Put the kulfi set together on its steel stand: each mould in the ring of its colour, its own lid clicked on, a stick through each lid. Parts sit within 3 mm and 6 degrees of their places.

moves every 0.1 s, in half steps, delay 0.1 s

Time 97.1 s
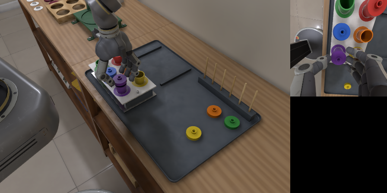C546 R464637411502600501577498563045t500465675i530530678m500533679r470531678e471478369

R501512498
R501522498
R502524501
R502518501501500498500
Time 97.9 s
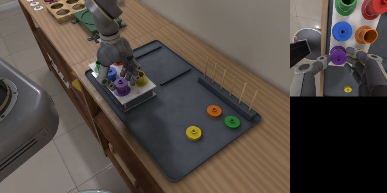C546 R465642411502600502577497563044t500465675i530530678m500533679r470531678e471481373

Rt500499500m500499500
Rt500498500i500502500m500502500r500502500
Rt500497500i500503500m500503500r500503500
Rt500497500i500504500m500504500r500504500
Rt500497500
Rt500499500i500504500r500504500
Rt500499500
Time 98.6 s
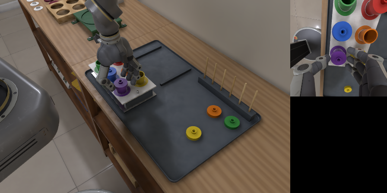C546 R465642411502600502577497563051t500462675i530534678m500537678r470534678e470481373

hold
hold
R500486500t500497500i500503500m500502499r500503500
R505472497
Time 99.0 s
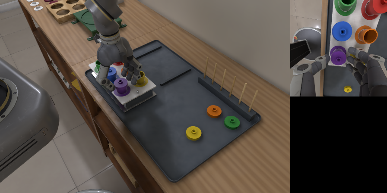C546 R465642411502600501577497563053t500461675i530537678m500537678r470537678e470481373

R535478475500496500500
R566492452500492500500m500501500
R586506442499490502500
R588514439499486502500e564516436
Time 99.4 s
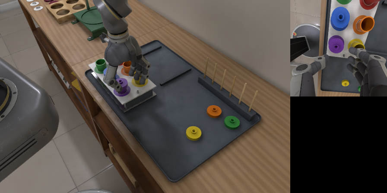C546 R475638404503600502575497566057t500459675i530539678m500539678r470539678e474478365

R588520439499482502500e564522433
R589520437499482502500
R588520439499484502500
R588520439500484500500
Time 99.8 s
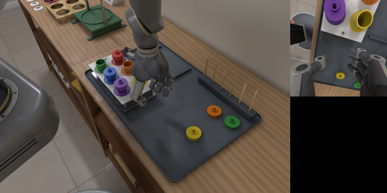C546 R494642390501600501566499576057t500459675i530539678m500539678r470539678e487482350

R590520440498482499500
R587522440497482500500
R587524440499484502500e541538429
R584524444500488500500e534540434
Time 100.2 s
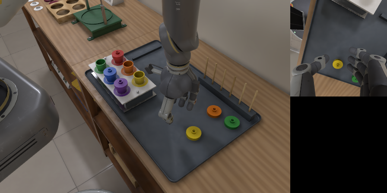C546 R514647376500600500555500584057t500459675i530539678m500539678r470539678e497489335

R565528456498492499500e526536459
R538528475
R516518490
hold
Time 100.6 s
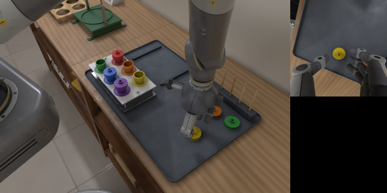C546 R526653368499600499551501586057t500459675i530539678m500539678r470539678e503498325

hold
hold
R500500500
hold
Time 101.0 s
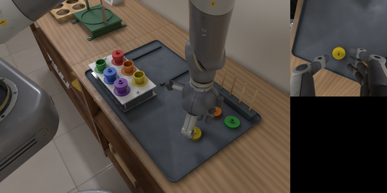C546 R526653368500600499551501586057t500459675i530539678m500539678r470539678e504498325

hold
hold
R499522502
R499542502
R500542500
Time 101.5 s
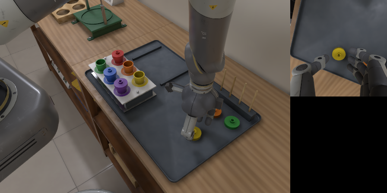C546 R526657368500600499551501586057t500459675i530539678m500539678r470539678e504499326

R500530500
R498516499
hold
hold
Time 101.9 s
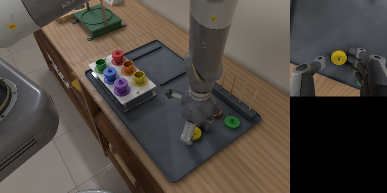C546 R526662368500600500551500586057t500459675i530539677m500539678r470539678e506504329

R500502500500500500500t500504501i500496501m500496501r500496501
hold
Rt500504500i500496500m500496500r500495500
Rt500505500i500495500m500495500r500494500
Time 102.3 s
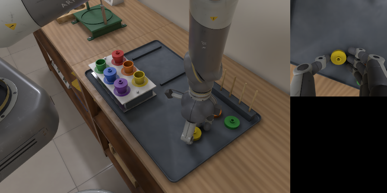C546 R526662368500600500551500586052t500461676i530537678m500537678r470537678e506504329

Rt500505500i500495500m500494500
Rt500505500r500496500
Rt500503500i500499500m500499500r500498500
Rt500504499i500499499m500498499
R498500499t500503499
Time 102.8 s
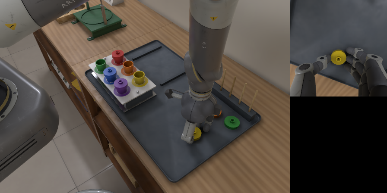C546 R526662368500600500551500586045t500465676i530532678m500533678r470531678e506504329

R498492499t500504499i500498500m500496499r500498499
R489474512
R472452534
R454444555500498500500r500499500
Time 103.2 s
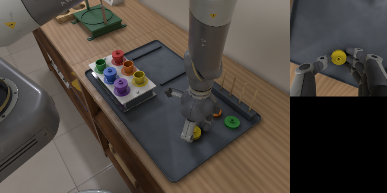C546 R525659369500600500551500586044t500466676i530531678m500533678r470530678e505502329

R441452568500496500500e473460537
R436460576500496500500e475470544
R434466578500496500500
R432468581502496501500
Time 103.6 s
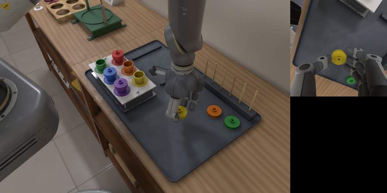C546 R515649381501600500549500587044t500466676i530530678m500533678r470529677e499493337

R430470580502496501500
R433470579501496498500
R433470579500494500500e472488547
R432472581502494501500e474492541
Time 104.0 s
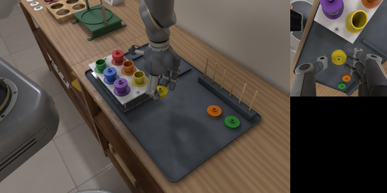C546 R498641401501600501546499589044t500466676i530530678m500533678r470529678e492487350

R432474581e472494544
R441482568502498501500e476500543
R458500548e487508536
R476508527e495512524
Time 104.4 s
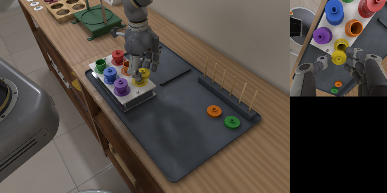C546 R484636418501600501544498590044t500466676i530530678m500533678r470529678e486486360

R492506509e499508510
R499500502e500502500
Re501500498
hold
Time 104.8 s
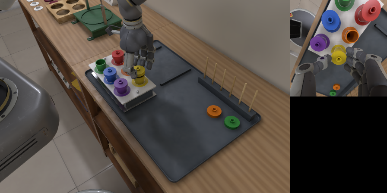C546 R481637422500600502543498590044t500466676i530530678m500533678r470529678e485488363

hold
hold
hold
R501510498498500499500
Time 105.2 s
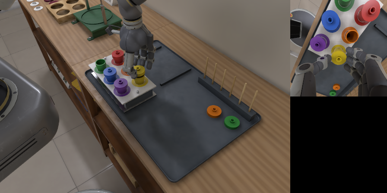C546 R481637422500600502543498590044t500466676i530530678m500533678r470529678e485488363

R504522498
R503524500498500499500
R501520498
R500510500
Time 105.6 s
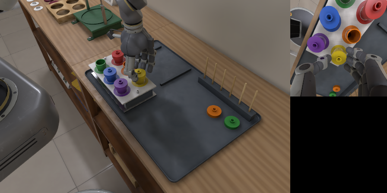C546 R481641422501600501543499590044t500466676i530530678m500533678r470529678e485490365

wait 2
Rt500502500
Rt500501500m500499500
Rt500499500i500501500m500501500r500501500
Rt500498500i500503500m500502500r500503500
Rt500496500i500504500m500504500r500504500
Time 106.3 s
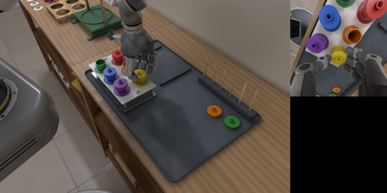C546 R481642422501600501543499590046t500466676i530530678m500534678r470529678e485491366

Rt500496500i500504500m500504500r500504500
Ri500503500r500503500
Ri500503500m500499500r500504500
Ri500503500m500499500
hold
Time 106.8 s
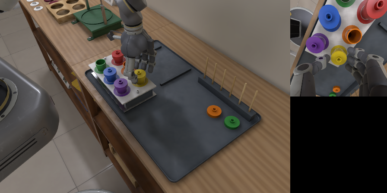C546 R481642422501600501543499590053t500462676i530535678m500538678r470534678e485491366

hold
R500486500t500497500i500503500m500502500r500503500
R505472497500498500500
R537476482500494500500e517492462
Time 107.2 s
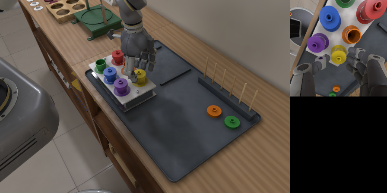C546 R481641422501600501543499590053t500461676i530537678m500537678r470537678e485490366

R572492467500488500500
R594506457499478502500m500501500
R596516454499470502500
R595520456500466500500
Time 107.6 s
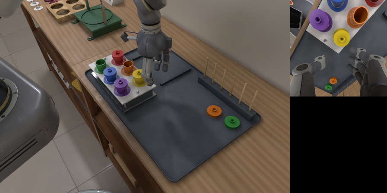C546 R495638415501600500534499594057t500459676i530539678m500539678r470539678e491490356

R595520456500464500500e543536445
R595520456500466500500e540538445
R595520456498466499500e535538451
R596520457498466499500
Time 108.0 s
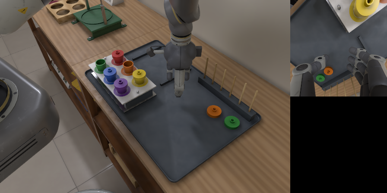C546 R518644404500600501505499600057t500459676i530539678m500539678r470539678e500498343

R595522458500466500500
R594524457500468500500
R589526459498472499500
R567528469498484499500
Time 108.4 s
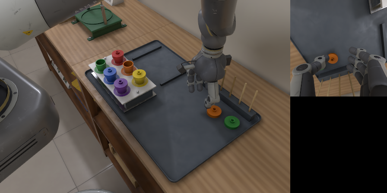C546 R540649394499600500480500598057t500459676i530539678m500539678r470539678e507508333

R541528480
R518518492
hold
hold
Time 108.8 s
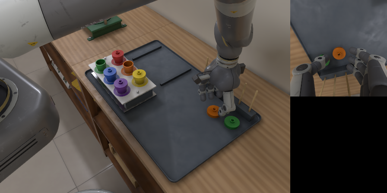C546 R547654390499600500475500597057t500459676i530539678m500539678r470539678e510515331

hold
hold
hold
hold
R499522502
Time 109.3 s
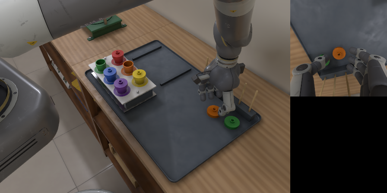C546 R547653390500600500476500597057t500459676i530539678m500539678r470539678e510515331

R499542502e510536504
R499542502
R500530500
R498516499
